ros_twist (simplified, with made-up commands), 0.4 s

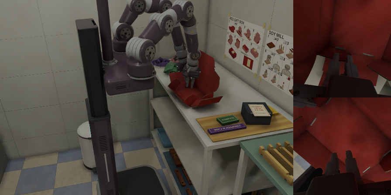R 425 63 93, 3 21 -98, 81 -58 -10, 17. L 471 194 74, 22 -10 -97, -98 -2 -22, 15. Base. Camera -213 -1230 768, 24 85 -47, 96 -29 -3

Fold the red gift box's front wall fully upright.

right_twist: {linear: {x: -0.135, y: -0.179, z: 0.048}, angular: {x: -0.41, y: 0.42, z: -1.54}}
right_gripper: {position: 0.000}
left_twist: {linear: {x: 0.001, y: 0.000, z: -0.001}, angular: {x: 0.00, y: 0.00, z: 0.00}}
left_gripper: {position: 0.015}
cmd_vel: {linear: {x: 0.000, y: 0.000}, angular: {z: 0.000}}
